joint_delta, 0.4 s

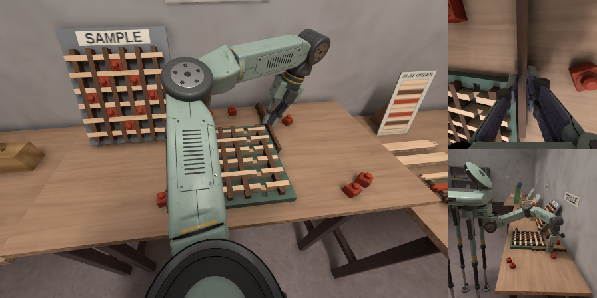R joints -10 114 93 80 72 106 -68, 715 -236 35, 1 28 -96, 0 -96 -28, 13. Torso joints 506. Base. Head -7 47. Camera 235 -10 415, 68 -8 -73, -12 -99 0

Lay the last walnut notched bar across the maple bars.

R514526483466480530511493 B500500500 E499500
